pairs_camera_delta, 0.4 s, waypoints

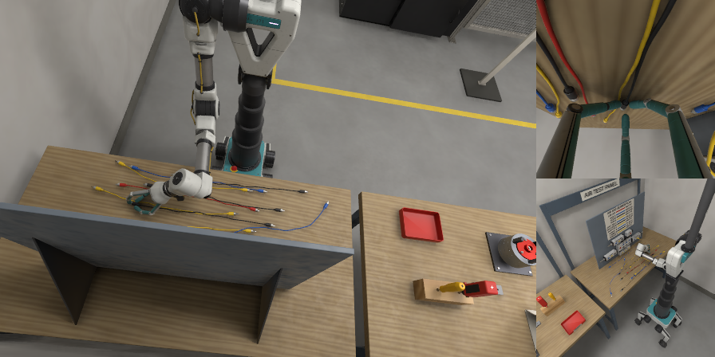R -517 97 1163, -82 29 50, -24 62 -75, 20, tips 0 -16 199, 13 7 198, -16 9 199. Base. Camera 1964, 13 -44 -89

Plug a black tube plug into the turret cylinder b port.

position x=-2 y=+2 z=+6 rotation rx=-0.2 ry=+0.1 rz=-0.1 grip=-14 thumb thumb_x=+0 thumb_y=+20 thumb_z=-5 index index_x=-21 index_y=-14 index_z=-10 middle middle_x=+3 middle_y=-2 middle_z=+0 | base forward=+0 left=+0 turn_left=+0.0
